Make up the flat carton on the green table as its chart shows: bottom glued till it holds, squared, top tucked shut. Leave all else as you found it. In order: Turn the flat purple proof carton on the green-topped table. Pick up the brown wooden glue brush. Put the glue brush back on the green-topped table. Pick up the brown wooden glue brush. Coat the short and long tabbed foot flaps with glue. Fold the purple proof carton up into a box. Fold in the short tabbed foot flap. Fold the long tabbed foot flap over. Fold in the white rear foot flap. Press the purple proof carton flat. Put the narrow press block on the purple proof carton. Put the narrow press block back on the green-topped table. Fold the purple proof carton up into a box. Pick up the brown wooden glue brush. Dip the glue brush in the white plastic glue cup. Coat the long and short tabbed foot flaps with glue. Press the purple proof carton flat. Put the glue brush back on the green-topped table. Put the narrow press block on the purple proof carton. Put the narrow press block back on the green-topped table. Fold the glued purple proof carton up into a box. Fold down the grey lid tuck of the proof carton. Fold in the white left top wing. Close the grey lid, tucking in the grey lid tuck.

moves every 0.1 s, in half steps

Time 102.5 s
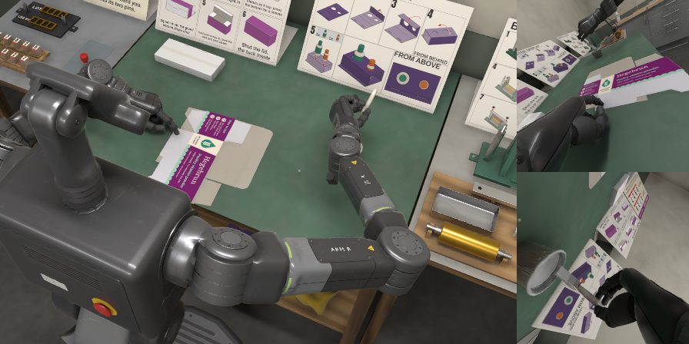C554 R574758483575524562436500577007t515535625i524557625m506556625r490543556l478541551e569725361 L438796497516597481401516499000t533422595i529390621m505460564r490463559l478462555e361749448

R449448486496494502500t500508497 Li499506502
R416454482495490504500e513460498 Li498507502
R395484479494488505500e504480505
R382504481494486505500e498494514
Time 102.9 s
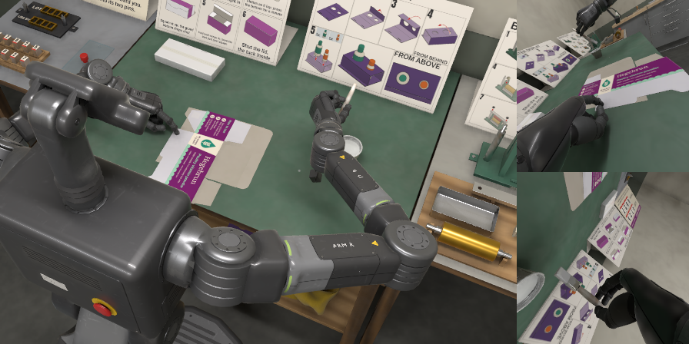C554 R558751480570528566431501572006t514535624i524557625m506556625r490543556l478541551e571719360 L438796497516597481401516499000t533422595i529390621m505460564r490463559l478462555e361749448

R380506481494486505500e493506519 Li499506503
R380506481494484505500e492508521
R380506481494484505500e491512527
R380508480494484505500e487512533
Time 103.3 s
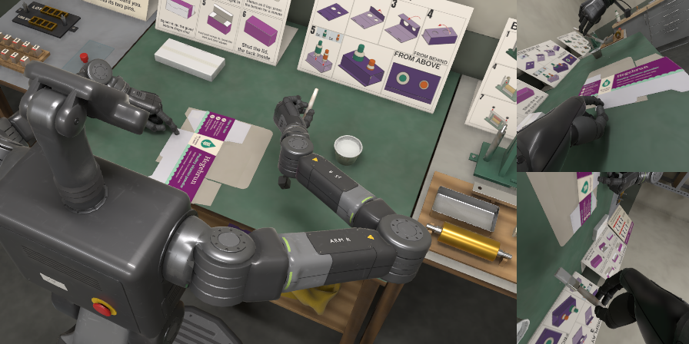C554 R535753477562533571424501565006t514535624i524557625m506556625r490543556l478541551e570720364 L438796497517597481401517499000t533422595i529390622m505460564r490463559l478462555e361749448

R380508480494486505500
R380506480494486505500
R380508481492484506500
R380506480492484506500 Li498506502
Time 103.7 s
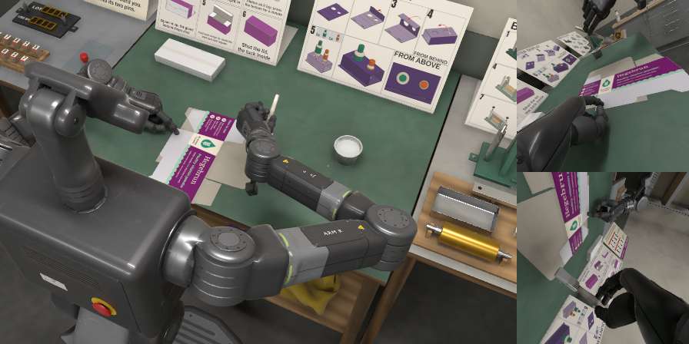C554 R512755473553538575418501557006t514535624i524557625m506556625r490543556l478541551e566724372 L438796497517597481401517499000t533422595i529390622m505460564r490463559l478462555e361749448

R382506481494484505500e468520555
R381506479494486505500t502508498e462522560
R384508480494486505500e458522560
R382508481494486505500
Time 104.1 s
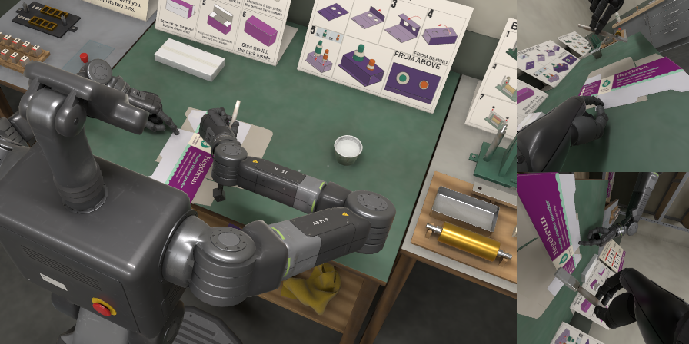C554 R489757469545543578413501549006t514535624i524557625m506556625r490543556l478541551e559728383 L438796497517597481401517499000t533422595i529390622m505460564r490463559l478462555e361749448

R383510482494486505500
R383514482495488504500
R383520482497492504500e424540558
R382528485498496501500
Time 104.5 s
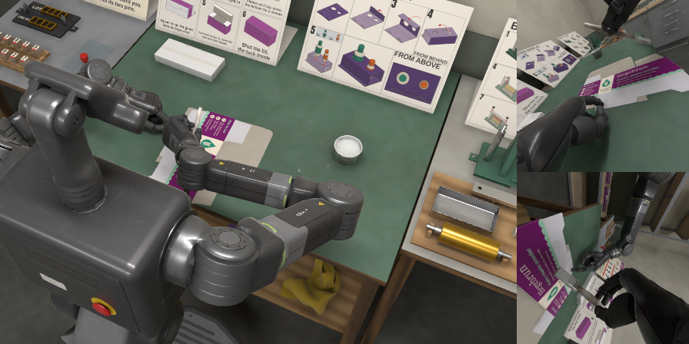C554 R467760466538547580410500543006t514535624i524557625m506556625r490543556l478541551e547735394 L438796497517597481401517499000t533422595i529390622m505460564r490463559l478462555e361749448

R386534488498498501500
R396538490
R410540492 Li498506501
R442546494e444532509
